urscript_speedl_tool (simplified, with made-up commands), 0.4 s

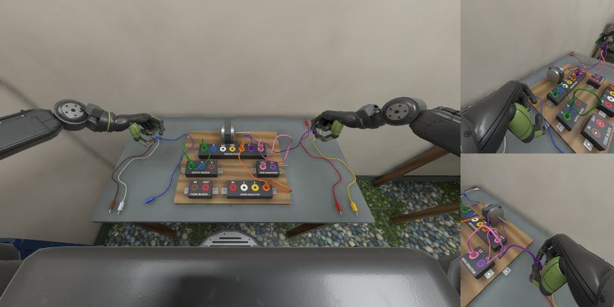R 308 436 367, -34 93 -12, -30 2 95, 1, tips 19 35 107, 19 58 108, 7 45 63, -11 44 56, -22 42 51. L -250 430 347, 53 81 -25, -42 0 -91, 12, tips 17 -28 107, 17 -66 108, 6 -44 74, -10 -40 66, -22 -39 60. Base. Head 0 56. Camera 585, 0 83 56, 100 0 0

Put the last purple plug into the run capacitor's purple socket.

right: speedl(in_tool([0.169, -0.115, 0.092, -0.24, 0.83, 0.29]), a=5)
right: rq_move(255)
right: set_thumb([0.000, 0.000, 0.000])
right: set_index([0.001, 0.000, 0.003])
right: set_middle([0.000, 0.000, 0.000])
right: set_ring([0.000, 0.000, 0.000])
right: set_little([0.000, 0.000, 0.000])
left: speedl(in_tool([0.000, 0.000, 0.000, 0.00, 0.00, 0.00]), a=5)
left: rq_move(222)
left: set_thumb([0.000, 0.000, 0.000])
left: set_index([0.000, 0.000, 0.000])
left: set_middle([0.000, 0.000, 0.000])
left: set_ring([0.000, 0.000, 0.000])
left: set_little([0.000, 0.000, 0.000])
set_base([0.000, 0.000, 0.000])
set_head([0.00, 0.00])
